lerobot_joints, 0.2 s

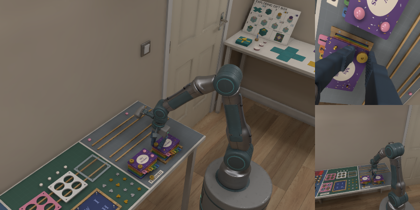R joints 4 11 126 -2 34 101, 466 -36 880, 14 -3 -99, 96 -23 15, 30. Torso joints 58. Base. Camera 90 1227 2148, 22 -76 -61, -95 -31 4
{"j1.pos": 4.0, "j2.pos": 11.0, "j3.pos": 126.4, "j4.pos": -2.3, "j5.pos": 34.1, "j6.pos": 100.9, "grip.pos": 34, "t1.pos": 58.3, "forward.pos": 0.0, "left.pos": 0.0, "turn_left.pos": 0.0}

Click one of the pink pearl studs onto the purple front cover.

{"j1.pos": 4.1, "j2.pos": 10.0, "j3.pos": 125.3, "j4.pos": -2.1, "j5.pos": 36.1, "j6.pos": 100.7, "grip.pos": 40, "t1.pos": 58.3, "forward.pos": 0.0, "left.pos": -0.3, "turn_left.pos": 0.0}
